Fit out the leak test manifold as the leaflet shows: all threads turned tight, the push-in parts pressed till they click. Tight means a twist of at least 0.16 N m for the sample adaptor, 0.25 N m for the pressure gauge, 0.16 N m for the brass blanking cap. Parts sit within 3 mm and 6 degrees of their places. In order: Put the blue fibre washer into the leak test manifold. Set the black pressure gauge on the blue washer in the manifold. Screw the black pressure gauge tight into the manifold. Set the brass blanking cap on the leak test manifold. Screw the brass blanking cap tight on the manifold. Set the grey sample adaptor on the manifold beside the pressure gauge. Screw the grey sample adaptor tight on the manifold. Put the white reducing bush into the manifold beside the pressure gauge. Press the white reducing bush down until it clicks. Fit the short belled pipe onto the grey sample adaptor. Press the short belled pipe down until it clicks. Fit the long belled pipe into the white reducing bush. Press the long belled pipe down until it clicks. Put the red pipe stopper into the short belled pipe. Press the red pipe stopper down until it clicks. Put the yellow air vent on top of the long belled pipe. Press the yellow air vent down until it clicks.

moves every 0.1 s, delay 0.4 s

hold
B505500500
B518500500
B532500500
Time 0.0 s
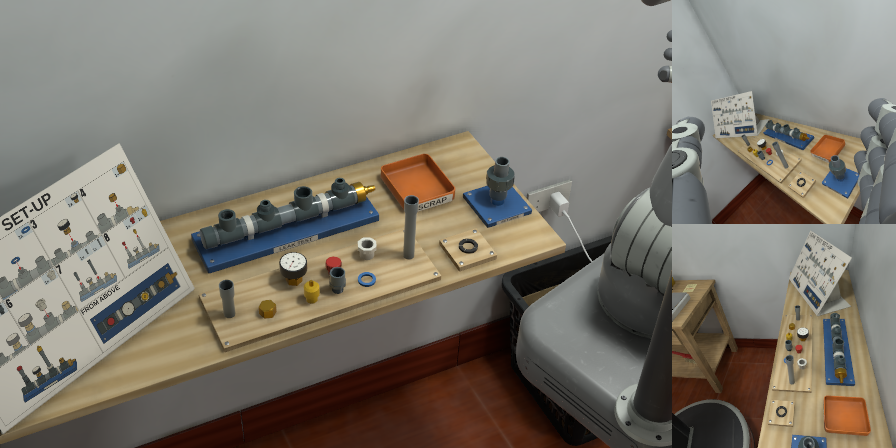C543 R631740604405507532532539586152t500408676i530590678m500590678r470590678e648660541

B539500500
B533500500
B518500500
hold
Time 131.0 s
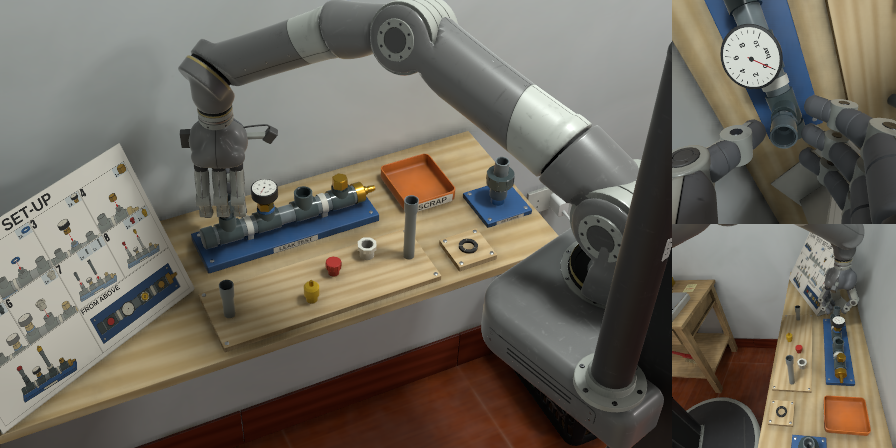C543 R445817612500600500502500400030t500471676i530526678m500525678r470526678e524705572

Ri500498501r500497501
Ri500496500r500496500
Rr500497500
Rt500511497i500496499m500495499r500496499
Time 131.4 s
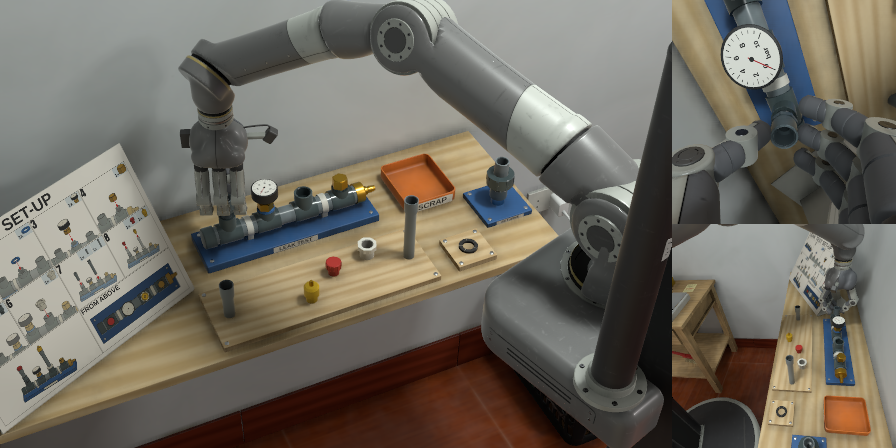C543 R445816612500600500501500400027t500474676i530521678m500524678r470520678e524705572

Rt500504500i500499500m500497500r500499500
Rt500499500m500500501
Rt500508497i500497499m500495499r500496499
Rt500519493i500491497m500490497r500491497
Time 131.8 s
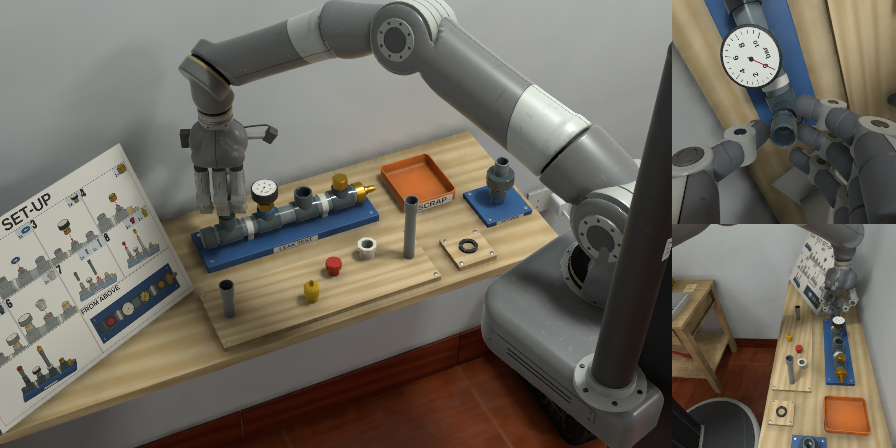C543 R445817612500600500501500400025t500475676i530517677m500524678r470517678e524705572

Rt500526489i500488496m500486495r500488495
R500499499500504500500t500523490
R500499498500511500500t500523490i500493498m500482494r500493498
R500499497500522500500t500520491i500497499
R500499497500533500500t500519492i500499500r500499500
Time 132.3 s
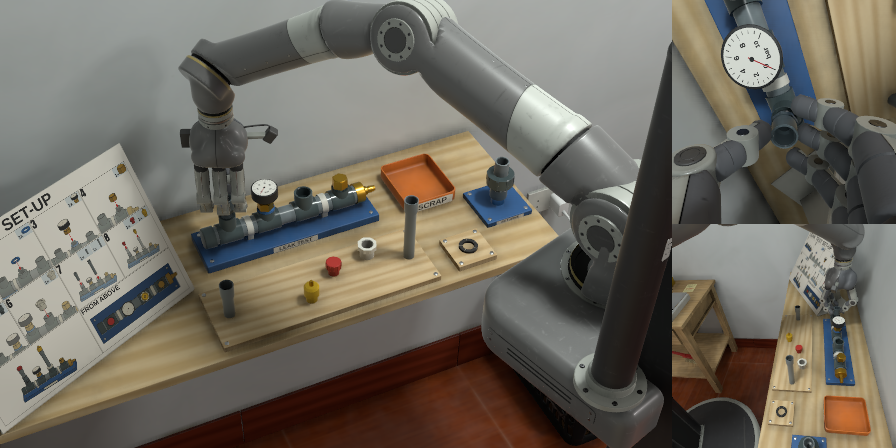C543 R445817613500600500501500400022t500479675i530509675m500524678r470508675e524705572

R500499497500542500500t500517493i500501501m500483495r500501501
R499499497500549500500t500515494i500502501r500502501
R499499498500552500500t500513495i500503501m500485495r500503501
R499499498501552500500t500512495i500503501m500485496r500503501
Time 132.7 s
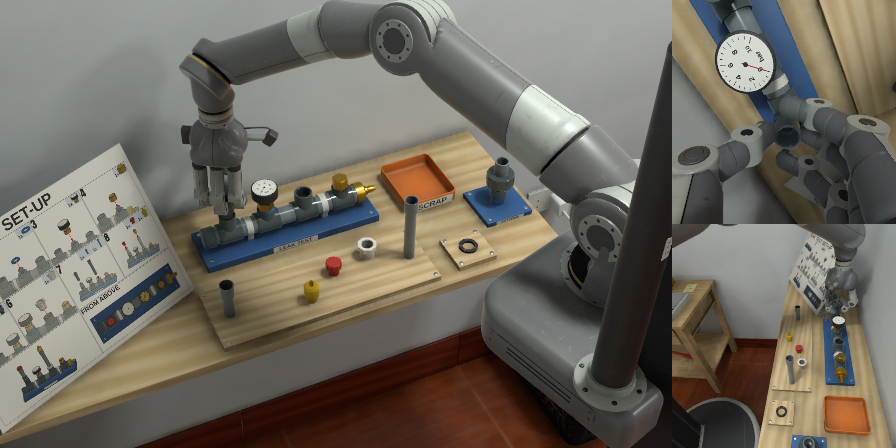C543 R445817613500600500477500403021t500480675i530504673m500525678r470502673e523704571

R498499498501553500500t500512496m500486496
R498499499500553500500
R498500500500553500500
R499500500500553500500t500513495
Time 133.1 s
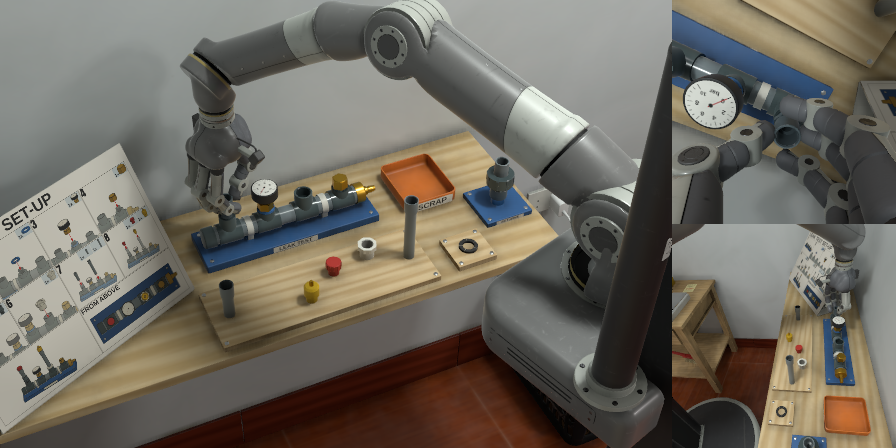C543 R446817613500600499418500443022t500480675i530506674m500525678r470504674e521703567

R499499500501553500500
R499500501501553500500
R499500501500553500500
R499500501500554500500t500512496i500501501m500487496r500501501
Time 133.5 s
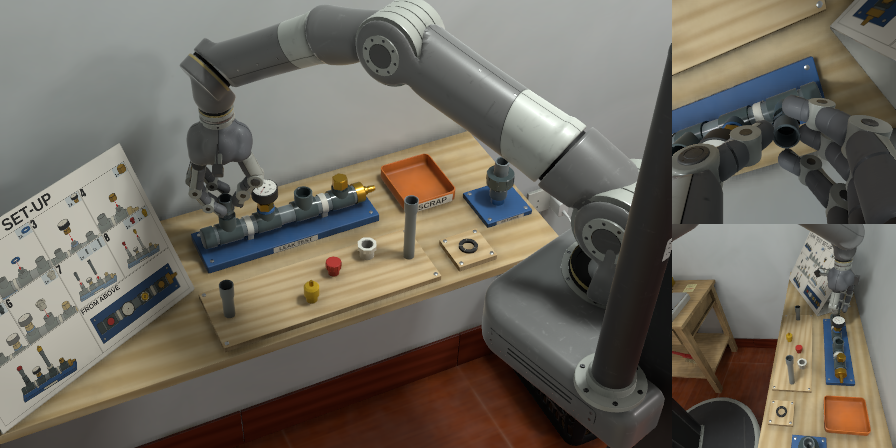C543 R446817612500600499402500520022t500479675i530507675m500524678r470506675e518703563

R500500502501555500500
R500500502501555500500
R500500502500555500500t500511496r500501500
R501500502500555500500
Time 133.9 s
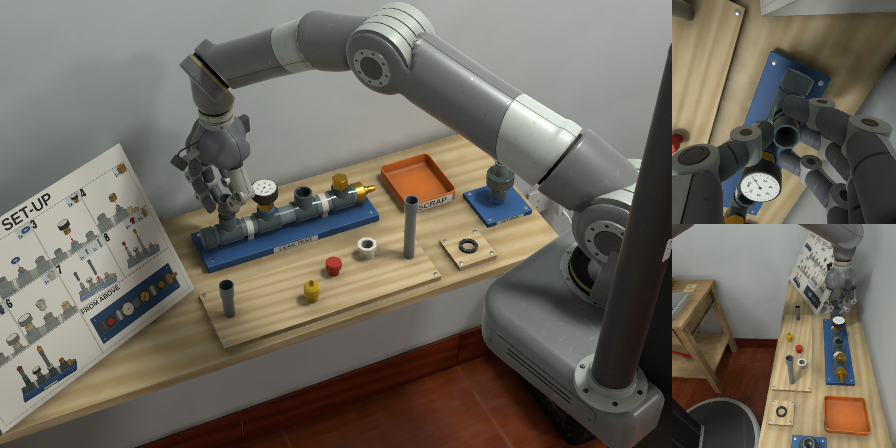C543 R445817612500600499446501584022t500479675i530507675m500524678r470506675e515703558

R501500502500556500500t500510496i500501500m500488496
R502500502501556500500
R502500502501555500500t500509496
R502500501500555500500t500510496
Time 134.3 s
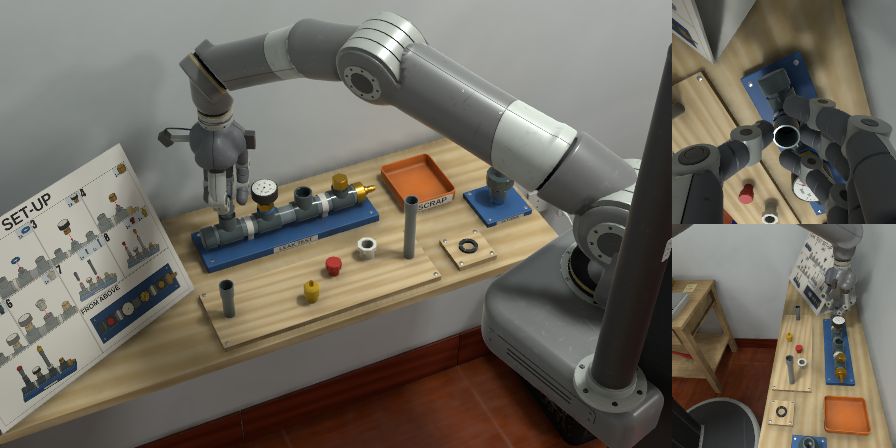C543 R445817612500600499527501596022t500479676i530508676m500524678r470507675e511704553

R502500501500555500500t500511496
R503500501500555499500t500513495i500499499m500487496r500499500
R503500500500553499500t500514495
R502500500500544500500i500498500m500487496r500498500
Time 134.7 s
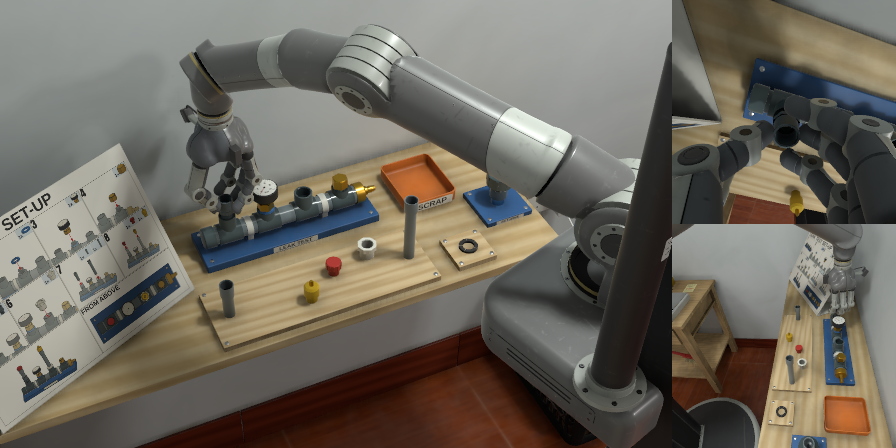C543 R445817612499600500590500544022t500478676i530509676m500524678r470507675e508706548

R502499500500533500500i500499500
R502499499500518500500
R502500499
Rt500512495r500501500
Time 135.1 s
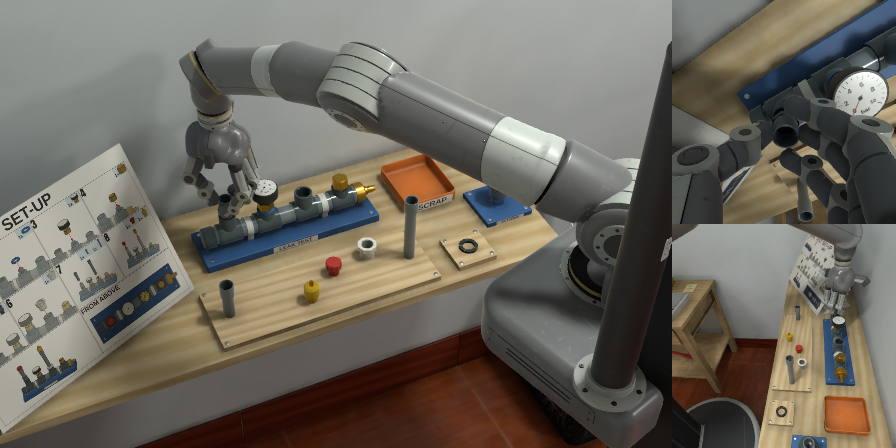C543 R445817612500600500591500459022t500478676i530508675m500524678r470506675e505709544

Rt500512496i500501500m500488496
R500499500500500500500t500511496
Rr500501500
Rm500487496
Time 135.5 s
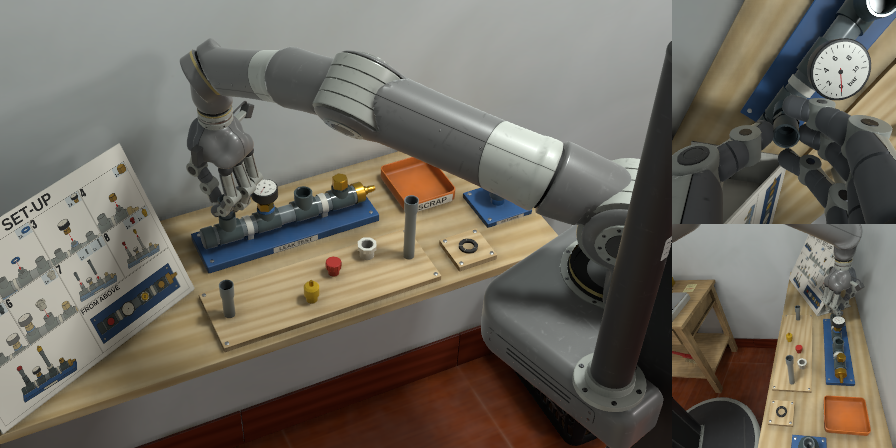C543 R445817613500600500584501445022t500478676i530507675m500524678r470505675e505710543

hold
R501499499t500509497m500490497
R502500499t500503499m500496499
R502500499500499500500t500499500m500501500
R502500499499497500500t500498500i500502500m500502500r500502500
R502500499499494499500t500498500i500504500m500504500r500504500
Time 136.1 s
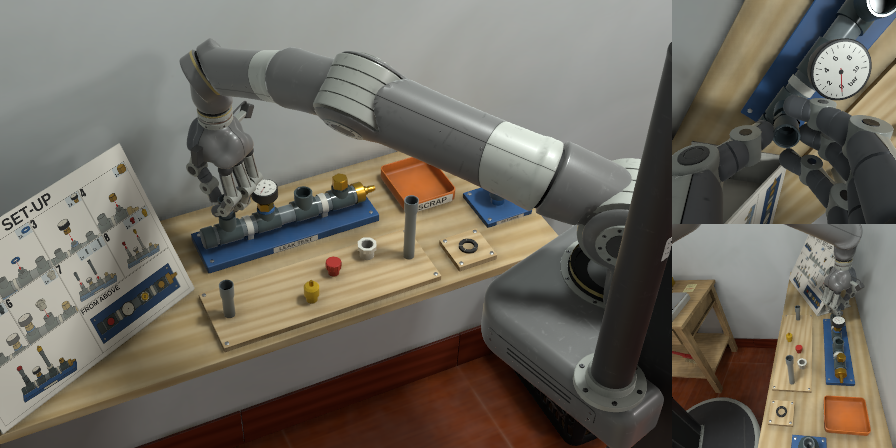C543 R445817613500600500584501445022t500478676i530508675m500524678r470507675e505710543

R501498500500483499500t500497499i500505500m500505500r500505500
R500496499500471500500t500493500i500515502m500506500r500516502
R500493499500460501500t500492499i500515502m500503499r500516502
R501490501500451500500t500496500i500512502m500499500r500513502
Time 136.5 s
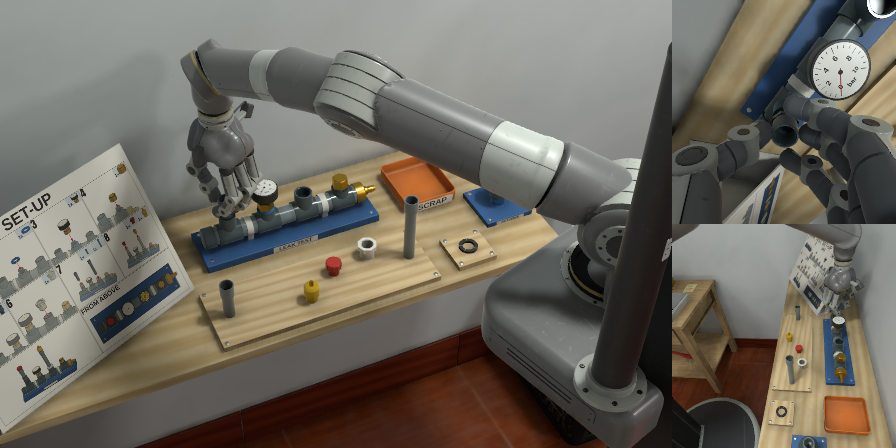C543 R445817612500600500585500448027t500475676i530509675m500525678r470508675e505710543

R501492501500447500500t500499500r500507501
R500495500500447500500t500502500i500503501m500498500
R500498500500447500500
R500499500500447500500
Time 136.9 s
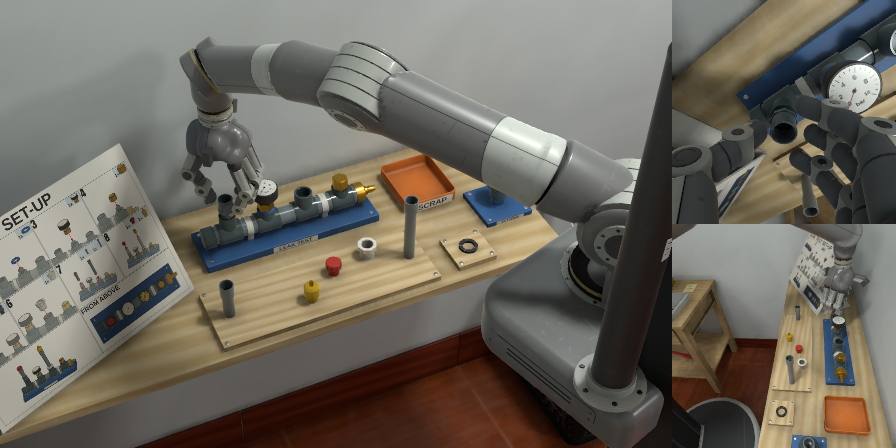C543 R445815612500600500600500495039t500469676i530523677m500531678r470523677e507705546

R500500500500447500500
R500500500500447500500
R500499500500447500500
R500499500500447500500
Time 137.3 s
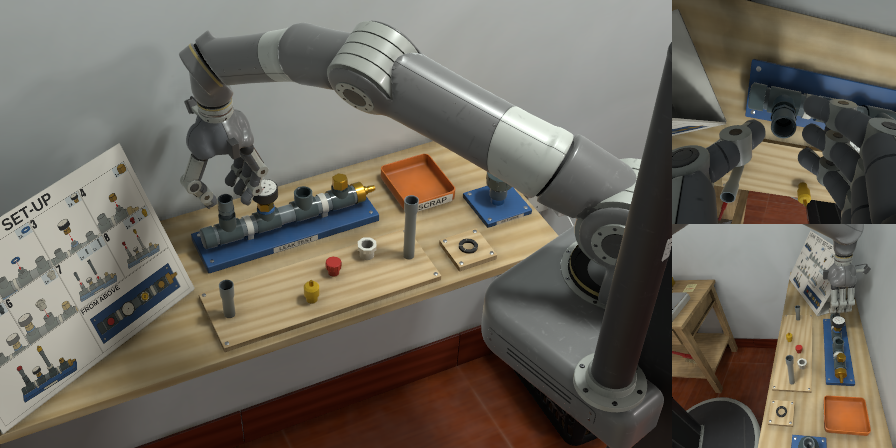C543 R445813612500600500564500577036t500470676i530527678m500529678r470527678e511702551

R501500500500447500500
R501501500499447500500
R500500500499447499500
R500500501500447500500
